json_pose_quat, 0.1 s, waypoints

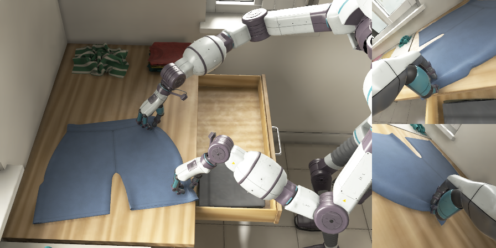R 869 -143 134, 0 0 -100, 89 46 0, 5, tips 23 50 149, 29 73 152, 6 79 153. L 721 184 135, 0 0 -100, -97 -24 0, 20, tips 22 -40 152, 30 -79 153, 6 -81 153. Base. Camera 752 1209 1618, -2 -67 -74, -100 1 1
{"right": {"position": [0.869, -0.143, 0.134], "rotation": [0.001, 0.520, 0.854, 0.001], "gripper": 0.005, "thumb": [0.023, 0.050, 0.149], "index": [0.029, 0.073, 0.152], "middle": [0.006, 0.079, 0.153]}, "left": {"position": [0.721, 0.184, 0.135], "rotation": [0.000, 0.789, -0.615, 0.002], "gripper": 0.020, "thumb": [0.022, -0.040, 0.152], "index": [0.030, -0.079, 0.153], "middle": [0.006, -0.081, 0.153]}, "base": [0.000, 0.000, 0.000]}

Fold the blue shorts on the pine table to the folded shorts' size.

{"right": {"position": [0.869, -0.144, 0.133], "rotation": [0.000, 0.520, 0.854, 0.000], "gripper": 0.012, "thumb": [0.022, 0.043, 0.152], "index": [0.029, 0.076, 0.154], "middle": [0.006, 0.078, 0.153]}, "left": {"position": [0.721, 0.184, 0.134], "rotation": [-0.002, 0.786, -0.619, 0.000], "gripper": 0.035, "thumb": [0.021, -0.030, 0.154], "index": [0.030, -0.086, 0.155], "middle": [0.006, -0.086, 0.155]}, "base": [-0.001, 0.000, 0.000]}
